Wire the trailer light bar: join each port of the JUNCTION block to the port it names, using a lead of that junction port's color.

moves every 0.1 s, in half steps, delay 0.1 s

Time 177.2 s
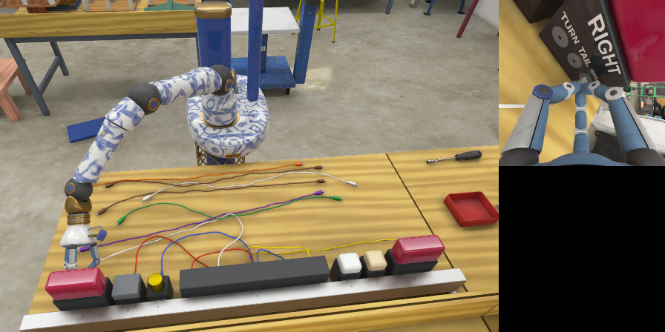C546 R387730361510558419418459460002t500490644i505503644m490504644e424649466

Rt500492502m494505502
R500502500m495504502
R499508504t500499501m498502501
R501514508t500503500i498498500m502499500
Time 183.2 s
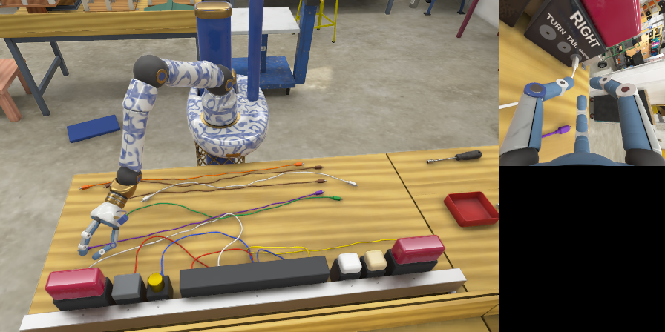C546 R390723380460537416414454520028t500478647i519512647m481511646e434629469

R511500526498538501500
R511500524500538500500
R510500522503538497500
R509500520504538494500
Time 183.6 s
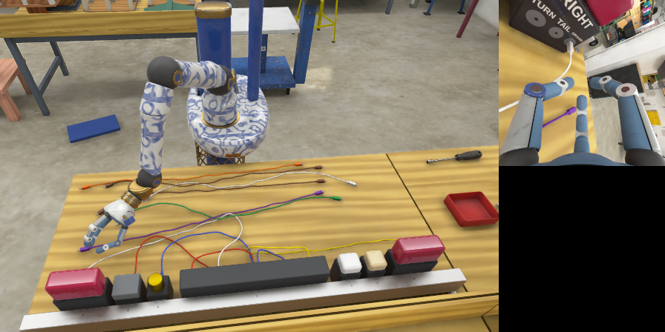C546 R392723385441537428421453540028t500478647i519512647m481511646e443627465

R508502521506538494500
R507504519507536491500
R506506517508536487500
R502508516507534485500
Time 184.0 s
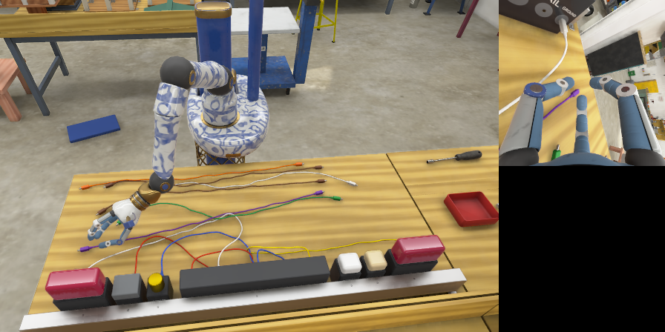C546 R392724391426544448432455558028t500478647i519512647m481511646e453625462

R498512513507534485500
R495516510507532485500
R491524505506526487500
R485526501503518490500
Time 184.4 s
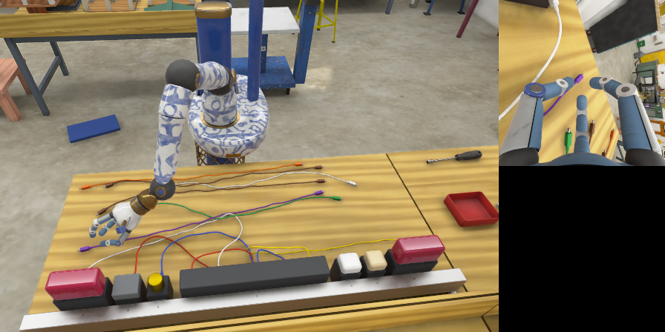C546 R391728395422555470443458571028t500478647i519512647m481511646e457627460

R489518500
R496506499
hold
hold
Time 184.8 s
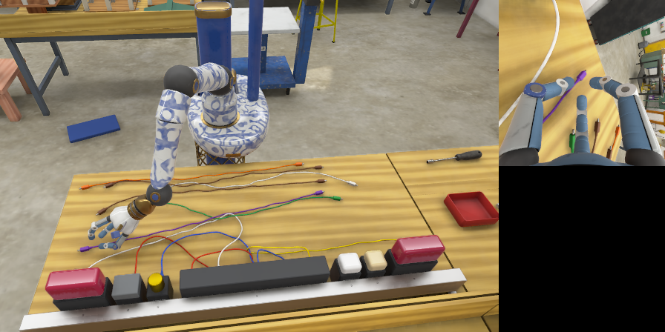C546 R390731395422557475446459573028t500478647i519512647m481511646e455630458

hold
R478508497500502500500
R456518495
R447526494
R450528492t500503500i498498500m502499500
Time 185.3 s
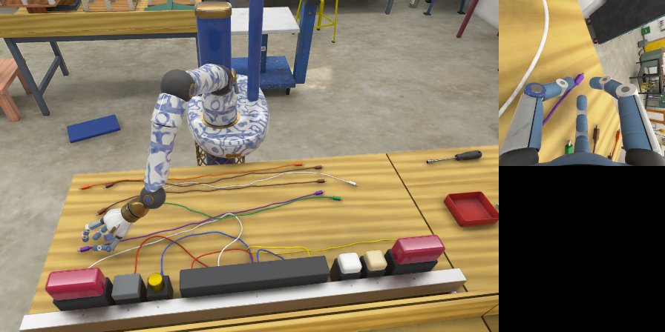C546 R383734394422557476447459574028t500478647i519512647m481511646e453633457

R464526494t500509500i493495500m507496500
R482524496t500511500i490494500m510494500
R494516500t500503498i496497498m504498498
R498510501t500506497i491495496m508495496
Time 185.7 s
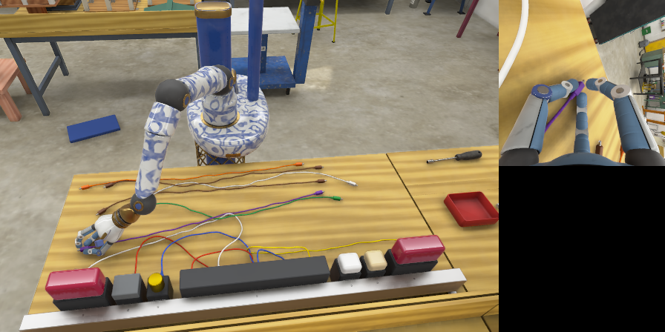C546 R377739393422557476447459574013t500486647i512507647m487508647e448640456

R498510501t500505497i493496496m507495496
R500510500m506495497
R499510503m504493497
hold
